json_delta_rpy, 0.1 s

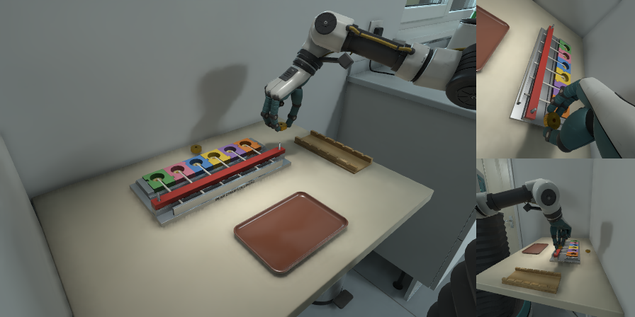R 483 -408 96, 0 -1 -100, 69 72 0, 22, tips 15 27 124, 24 63 125, 7 64 125, -10 41 57, -21 41 51. Base. Camera 339 281 425, 30 -80 -53, -93 -36 2

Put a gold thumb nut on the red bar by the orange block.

{"arm": {"position": {"x": -1.1, "y": 6.3, "z": 0.1}, "rotation": {"roll": -0.3, "pitch": 0.0, "yaw": 10.1}, "grip": 0.07}}
